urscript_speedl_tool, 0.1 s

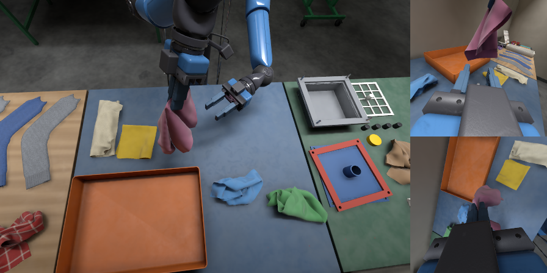R -49 368 237, -24 87 -43, -55 24 80, 6. L 56 509 304, -78 4 -63, -63 0 78, 40. Base. Camera 704, 5 92 39, 100 -6 0

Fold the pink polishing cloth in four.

speedl(in_tool([0.000, 0.000, 0.000, 0.00, 0.00, 0.00]), a=5) # right
rq_move(255) # right
speedl(in_tool([0.000, 0.000, 0.000, 0.00, 0.00, 0.00]), a=5) # left
rq_move(147) # left
set_base([0.000, 0.000, 0.00])
